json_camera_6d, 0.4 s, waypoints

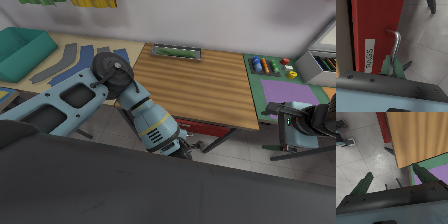R 342 62 393, 5 29 96, 20 -94 27, 110. L 58 111 575, 11 -17 98, -14 97 18, 10. Base. Head 10 60. Camera 1239, 0 -50 -87
{"right": {"position": [0.342, 0.062, 0.393], "rotation": [-0.979, -0.176, 0.103, 0.198, -0.942, 0.272], "gripper": 0.110}, "left": {"position": [0.058, 0.111, 0.575], "rotation": [0.984, 0.158, -0.085, -0.140, 0.973, 0.181], "gripper": 0.010}, "base": [0.000, 0.000, 0.000], "head": [0.174, 1.048]}

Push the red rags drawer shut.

{"right": {"position": [0.342, 0.061, 0.394], "rotation": [-0.979, -0.176, 0.103, 0.198, -0.941, 0.273], "gripper": 0.110}, "left": {"position": [0.060, 0.090, 0.588], "rotation": [0.984, 0.160, -0.081, -0.140, 0.968, 0.207], "gripper": 0.000}, "base": [0.000, 0.000, 0.000], "head": [0.174, 1.047]}
